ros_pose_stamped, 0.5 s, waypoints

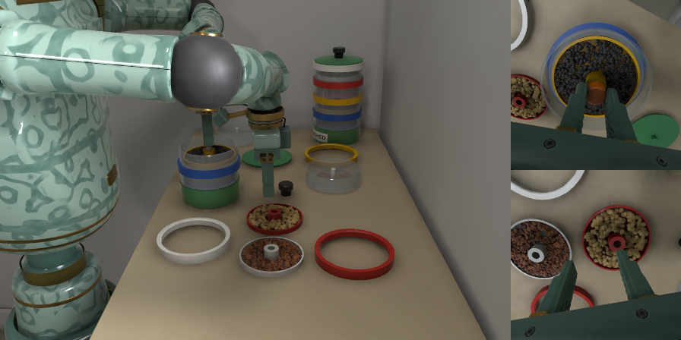R 448 0 920, 1 0 -100, 0 100 0, 48. L 323 160 962, 0 0 -100, -13 99 0, 22. Base. Camera 432 -853 1324, -1 92 -40, 100 -1 -4
right_pose: {position: {x: 0.4484, y: 0.0003, z: 0.9205}, orientation: {x: 0.001, y: 1.000, z: 0.000, w: 0.006}}
right_gripper: {position: 0.0482}
left_pose: {position: {x: 0.3228, y: 0.1601, z: 0.9624}, orientation: {x: 0.063, y: -0.998, z: -0.002, w: 0.000}}
left_gripper: {position: 0.0218}
base: {forward: 0.0000, left: 0.0000, turn_left: 0.000}

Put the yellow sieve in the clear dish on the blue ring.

right_pose: {position: {x: 0.4481, y: 0.0007, z: 0.9204}, orientation: {x: 0.001, y: 1.000, z: 0.000, w: 0.006}}
left_pose: {position: {x: 0.3224, y: 0.1600, z: 0.9441}, orientation: {x: 0.063, y: -0.998, z: -0.001, w: -0.001}}
left_gripper: {position: 0.0000}
base: {forward: 0.0003, left: 0.0000, turn_left: 0.000}
